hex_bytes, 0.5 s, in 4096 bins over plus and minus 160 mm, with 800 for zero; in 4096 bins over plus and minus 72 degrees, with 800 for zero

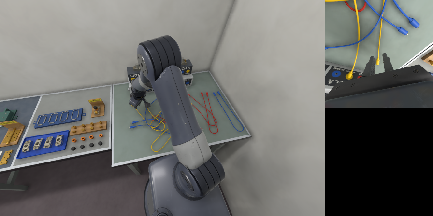R -165 687 501, -23 97 13, -51 -1 -86, 24. Base. Camera 753, 0 82 57, 100 0 0

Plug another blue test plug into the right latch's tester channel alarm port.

98EC4383E6FE801446C77800800800
